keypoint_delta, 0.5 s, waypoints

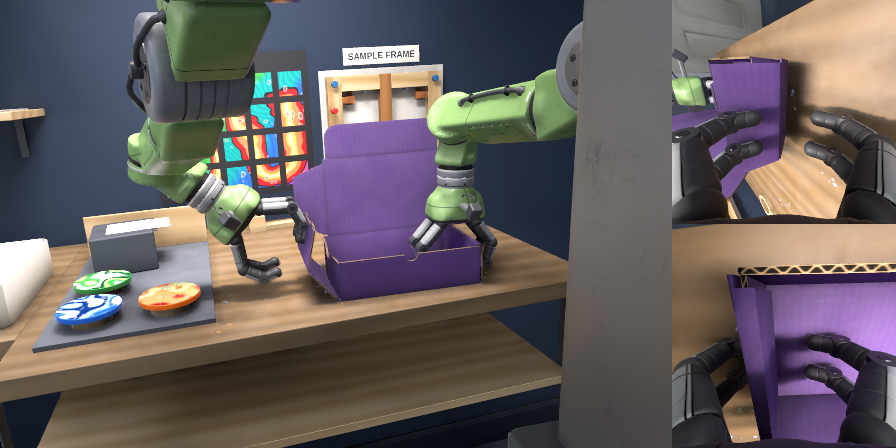R 182 320 834, -3 100 0, -98 -3 -19, 44, tips 18 -30 130, 18 30 130, -18 30 131, -18 -30 131. L -87 258 784, 72 68 13, -67 74 -12, 49, tips 18 35 135, 18 -30 131, -18 -31 131, -18 31 131. Base. Camera 320, -2 26 97, 100 6 0

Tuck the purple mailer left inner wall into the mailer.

R500509498510500499494500496t500500500i500507505m500507503r500500500 L545515518519484507505483502t500496496i500500500m500500500r500501500 B501501500
